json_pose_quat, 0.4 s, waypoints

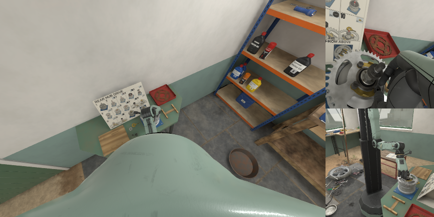R 552 48 145, -8 3 -100, 92 -38 -8, 5, tips 22 39 129, 24 74 131, 8 52 89, -14 48 80. Base. Head -3 58. Camera 99 -4 992, 53 -3 -85, -5 -100 0
{"arm": {"position": [0.552, 0.048, 0.145], "rotation": [0.034, -0.830, -0.557, 0.024], "gripper": 0.005, "thumb": [0.022, 0.039, 0.129], "index": [0.024, 0.074, 0.131], "middle": [0.008, 0.052, 0.089], "ring": [-0.014, 0.048, 0.080]}, "base": [0.000, 0.000, 0.000], "head": [-0.055, 1.013]}

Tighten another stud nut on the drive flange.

{"arm": {"position": [0.551, 0.049, 0.144], "rotation": [0.034, -0.844, -0.534, 0.024], "gripper": 0.000, "thumb": [0.022, 0.040, 0.129], "index": [0.025, 0.065, 0.131], "middle": [0.008, 0.052, 0.090]}, "base": [0.000, 0.000, 0.001]}
